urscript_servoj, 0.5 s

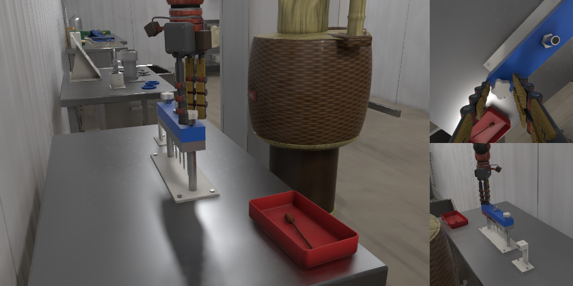R joints -40 29 31 81 0 38 -99, 505 398 187, 0 0 -100, -66 -75 0, 42. Torso joints 385. Camera 689 1180 389, -28 -91 -32, -96 30 -2
servoj([-0.6964, 0.5084, 0.5445, 1.4170, 0.0016, 0.6688, -1.7203])
rq_move(174)
set_torso([0.385])

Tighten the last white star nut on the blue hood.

servoj([-0.6987, 0.5038, 0.5480, 1.4195, -0.0065, 0.6622, -2.4269])
